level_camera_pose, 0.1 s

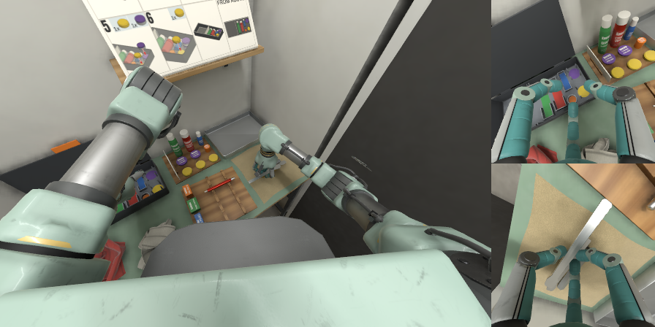R 86 672 418, 0 100 0, -55 0 84, 14, tips 0 -20 147, 9 8 144, -9 8 145. L -403 517 298, -27 65 71, 85 -20 49, 39, tips 0 28 147, 24 -14 146, -24 -14 146. Base. Head -5 55. Camera 1532, 0 82 57, 100 0 0
R521668354500600500445500584014t500500500i500500500m500500500 L399629324473565571585480549039t500500500i500500500m500500500 B500500500 E500500

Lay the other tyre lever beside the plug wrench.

R529668363500600500444500583000t500517492i499490497m502487495 L399629324473565572585480549039m501500500
